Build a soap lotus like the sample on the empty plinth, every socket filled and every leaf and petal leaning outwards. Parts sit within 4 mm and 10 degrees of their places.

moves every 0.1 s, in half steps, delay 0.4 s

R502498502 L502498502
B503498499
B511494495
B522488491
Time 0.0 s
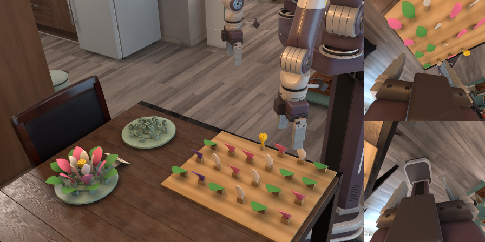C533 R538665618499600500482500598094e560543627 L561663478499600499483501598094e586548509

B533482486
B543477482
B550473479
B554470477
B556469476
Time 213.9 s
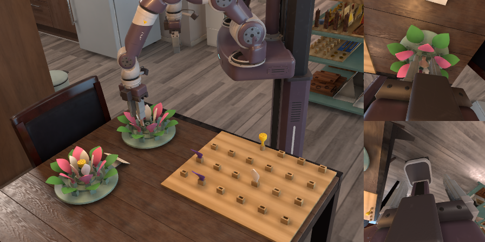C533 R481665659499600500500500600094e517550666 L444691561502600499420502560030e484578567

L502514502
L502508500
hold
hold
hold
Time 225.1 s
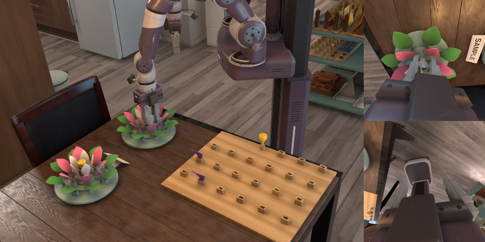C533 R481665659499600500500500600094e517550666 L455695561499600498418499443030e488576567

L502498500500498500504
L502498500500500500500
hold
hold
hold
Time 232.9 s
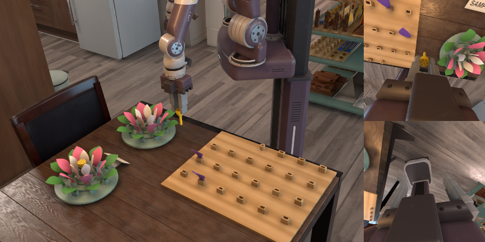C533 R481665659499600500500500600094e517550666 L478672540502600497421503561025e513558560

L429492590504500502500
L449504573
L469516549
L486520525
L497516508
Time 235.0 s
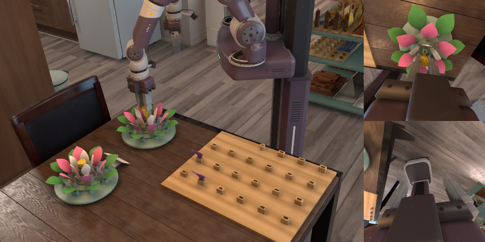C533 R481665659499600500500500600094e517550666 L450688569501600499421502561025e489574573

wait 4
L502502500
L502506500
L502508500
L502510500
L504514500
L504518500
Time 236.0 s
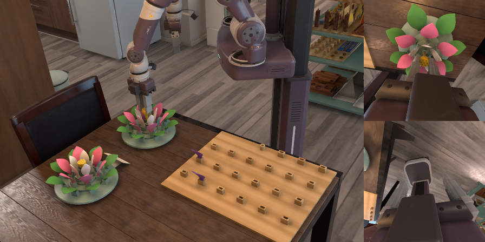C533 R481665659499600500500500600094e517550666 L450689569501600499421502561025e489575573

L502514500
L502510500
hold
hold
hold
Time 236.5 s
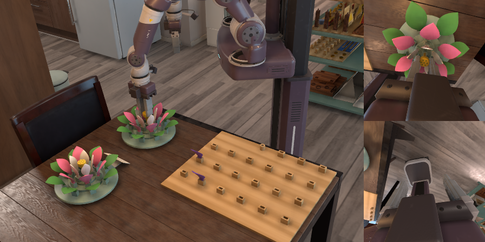C533 R481665659499600500500500600094e517550666 L450693569501600499421502561025e487577572

L502498500500500500510
L502498500500500500506
hold
hold
hold
hold
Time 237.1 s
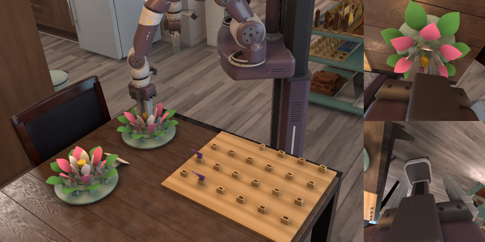C533 R481665659499600500500500600094e517550666 L450694569501600499421502561035e487578572

L502480500
L502458500
L504432500
L514414501500500500540
L544406504500500500540
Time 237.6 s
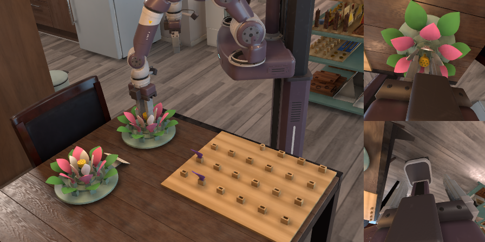C533 R481665659499600500500500600094e517550666 L450693569501600499421502561031e487577572

L578412508500500500540
L600438510500500498524
L604466510
L584482508
L556490505
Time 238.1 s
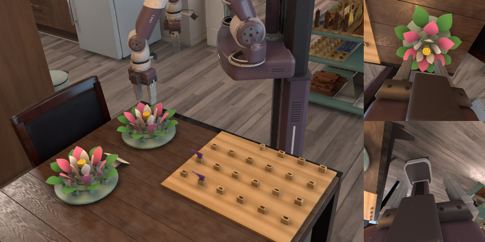C533 R481665659500600500500500600094e517550666 L456674570500600499421501561082e503561574

L530494503
hold
hold
hold
hold
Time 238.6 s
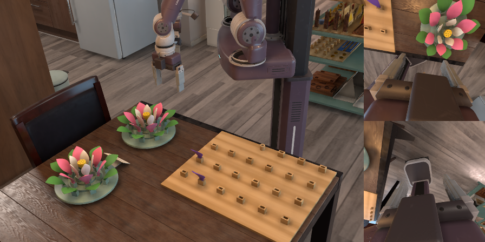C533 R481665659499600500500500600094e517550666 L476667571500600499421501561094e517553575

hold
hold
hold
hold
hold
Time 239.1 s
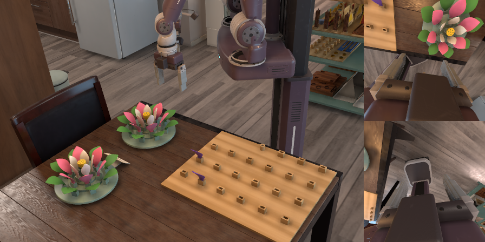C533 R481665659499600500500500600094e517550666 L477667571501600499421502561094e517553575

hold
hold
hold
hold
hold
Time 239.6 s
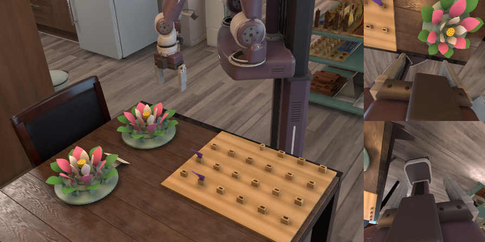C533 R481665659499600500500500600094e517550666 L477667571501600499421502561094e517553575

done
